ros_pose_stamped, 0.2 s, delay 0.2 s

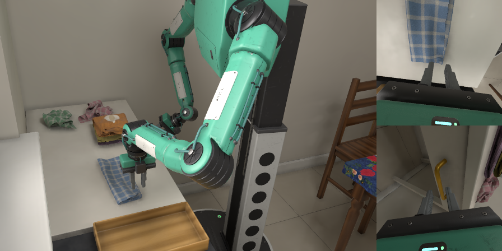R 256 -355 727, 77 -22 -60, 63 9 77, 29. L 390 158 838, -1 0 -100, -99 -15 1, 25. Base. Camera 506 1152 1633, -24 -84 -49, -97 23 7
right_pose: {position: {x: 0.2561, y: -0.3555, z: 0.7270}, orientation: {x: 0.637, y: 0.630, z: 0.219, w: 0.387}}
right_gripper: {position: 0.0287}
left_pose: {position: {x: 0.3905, y: 0.1585, z: 0.8381}, orientation: {x: 0.758, y: -0.652, z: -0.004, w: 0.005}}
left_gripper: {position: 0.0251}
base: {forward: 0.0000, left: 0.0000, turn_left: 0.000}

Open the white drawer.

right_pose: {position: {x: 0.2703, y: -0.3614, z: 0.7175}, orientation: {x: 0.637, y: 0.630, z: 0.219, w: 0.387}}
left_pose: {position: {x: 0.3904, y: 0.1583, z: 0.8380}, orientation: {x: 0.758, y: -0.652, z: -0.004, w: 0.005}}
